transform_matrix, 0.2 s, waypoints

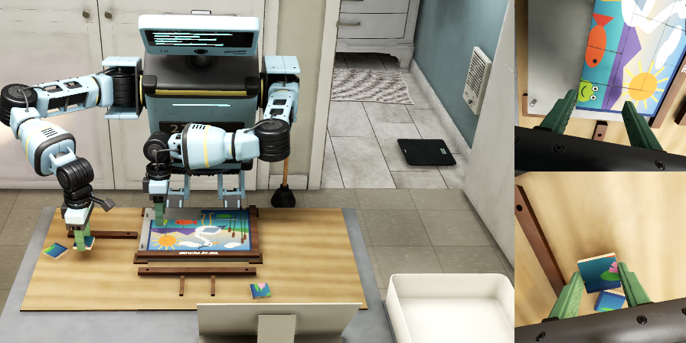R 518 -309 58, 0 0 -100, 100 -7 0, 47. L 416 -111 63, 16 0 -99, 99 0 16, 62. Base. Camera 1920 44 1173, -84 6 -54, 5 100 4
right matrix: 0.071 0.997 0.003 0.518 0.997 -0.071 -0.001 -0.309 0.000 0.003 -1.000 0.058; gripper: 0.047
left matrix: 0.004 0.987 0.160 0.416 1.000 -0.004 0.002 -0.111 0.003 0.160 -0.987 0.063; gripper: 0.062
base: 0.000 0.000 0.000

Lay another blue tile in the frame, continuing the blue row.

right matrix: 0.337 0.941 -0.001 0.491 0.941 -0.337 -0.002 -0.257 -0.002 0.000 -1.000 0.078; gripper: 0.043
left matrix: 0.005 0.987 0.158 0.479 1.000 -0.005 -0.001 -0.044 0.000 0.158 -0.987 0.083; gripper: 0.063
